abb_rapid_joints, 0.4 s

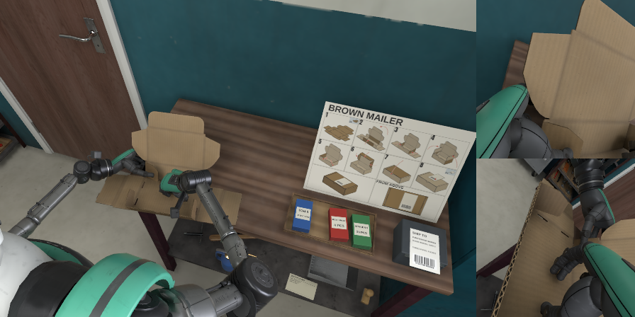R joints 39 28 -59 86 64 -50 -48, 463 -6 798, 18 0 -98, 11 99 2, 40, tips 14 21 124, 22 78 125, 7 75 125, -10 41 65, -21 39 59. L joints 8 13 -6 78 81 -38 -3, 532 113 819, 15 -89 -43, -99 -17 0, 45, tips 15 -15 125, 24 -76 125, 6 -75 125, -10 -40 66, -22 -39 60. Torso joints 324. Base. Camera -8 -388 1737, 58 21 -79, 33 -95 -1
T_ROB_R: MoveAbsJ [38.6,27.9,-59.2,86.1,63.9,-50.2,-48.2], vmax, fine, tool0;
T_ROB_R: g_MoveTo 40.4;
T_ROB_R: Set_thumb [14.2,21.3,123.9];
T_ROB_R: Set_index [22.5,78.0,125.1];
T_ROB_R: Set_middle [6.5,75.4,125.4];
T_ROB_R: Set_ring [-9.9,40.6,64.7];
T_ROB_R: Set_little [-21.0,38.9,58.6];
T_ROB_L: MoveAbsJ [8.3,13.1,-6.0,77.7,80.6,-38.4,-2.6], vmax, fine, tool0;
T_ROB_L: g_MoveTo 45.4;
T_ROB_L: Set_thumb [14.9,-15.4,125.0];
T_ROB_L: Set_index [24.1,-76.2,125.1];
T_ROB_L: Set_middle [6.4,-75.5,125.1];
T_ROB_L: Set_ring [-10.2,-39.9,66.5];
T_ROB_L: Set_little [-21.7,-39.3,59.8];
Set_torso [323.5];
Set_base [0.0,0.0,0.0];

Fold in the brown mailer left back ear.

T_ROB_R: MoveAbsJ [38.2,27.3,-59.7,83.7,64.0,-49.7,-49.7], vmax, fine, tool0;
T_ROB_R: g_MoveTo 42.9;
T_ROB_R: Set_thumb [15.2,19.1,124.6];
T_ROB_R: Set_index [23.3,77.6,125.7];
T_ROB_R: Set_middle [6.4,74.6,125.4];
T_ROB_R: Set_ring [-9.9,40.6,64.8];
T_ROB_R: Set_little [-21.0,39.3,58.2];
T_ROB_L: MoveAbsJ [8.7,13.2,-6.3,77.4,80.1,-38.3,-2.2], vmax, fine, tool0;
T_ROB_L: g_MoveTo 41.3;
T_ROB_L: Set_thumb [15.9,-19.2,124.0];
T_ROB_L: Set_index [23.6,-75.7,125.1];
T_ROB_L: Set_middle [6.4,-75.1,125.0];
T_ROB_L: Set_ring [-10.2,-39.9,66.7];
T_ROB_L: Set_little [-21.5,-39.4,59.9];
